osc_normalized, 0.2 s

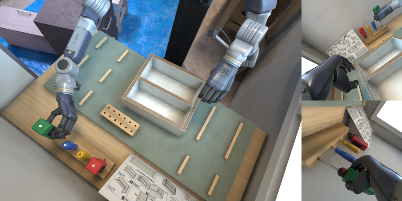R 781 -267 198, 95 -26 -19, 26 96 -6, 36, tips 12 19 124, 20 70 126, 3 70 126, -13 70 122, -29 69 109. L 438 187 258, 17 -2 -99, -97 17 -17, 33, tips 15 -22 124, 21 -71 125, 4 -71 125, -12 -71 122, -27 -73 109. Base. Camera 772 60 840, -35 -7 -93, -38 92 7

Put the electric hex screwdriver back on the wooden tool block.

[-0.001, 0.000, 0.004, 0.000, 0.000, 0.000, 0.56, 0.000, 0.000, 0.000, 0.000, 0.000, 0.000, 0.000, 0.000, 0.000, 0.000, 0.000, 0.000, 0.000, 0.000, 0.000, 0.000, 0.000, 0.000, 0.000, 0.000, 0.000, 0.30, 0.000, 0.000, 0.000, 0.000, 0.000, 0.000, 0.000, 0.000, 0.000, 0.000, 0.000, 0.000, 0.000, 0.000, 0.000, 0.000, 0.000, 0.000]
